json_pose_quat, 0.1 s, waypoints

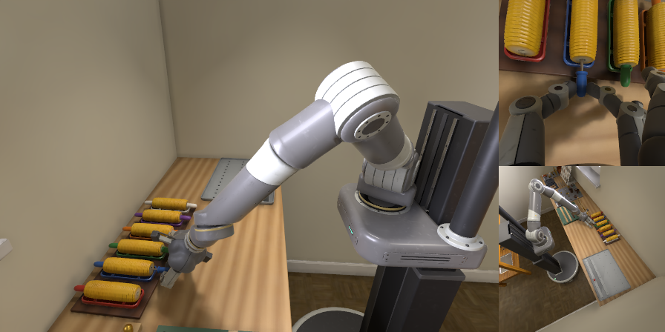R 670 109 44, 56 -24 -79, -7 -97 25, 11, tips 0 -19 175, 30 95 176, 0 15 178, -30 94 177. Base. Camera 413 692 660, 4 -90 -43, -100 -4 1
{"arm": {"position": [0.670, 0.109, 0.044], "rotation": [0.129, 0.947, 0.006, 0.294], "gripper": 0.011, "thumb": [0.000, -0.019, 0.175], "index": [0.030, 0.095, 0.176], "middle": [0.000, 0.015, 0.178], "ring": [-0.030, 0.094, 0.177]}, "base": [0.000, 0.000, 0.000]}

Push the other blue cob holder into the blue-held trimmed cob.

{"arm": {"position": [0.686, 0.108, 0.044], "rotation": [0.128, 0.948, 0.006, 0.291], "gripper": 0.000, "thumb": [0.000, -0.010, 0.172], "middle": [0.000, 0.002, 0.172], "ring": [-0.030, 0.095, 0.176]}, "base": [0.000, 0.000, 0.001]}
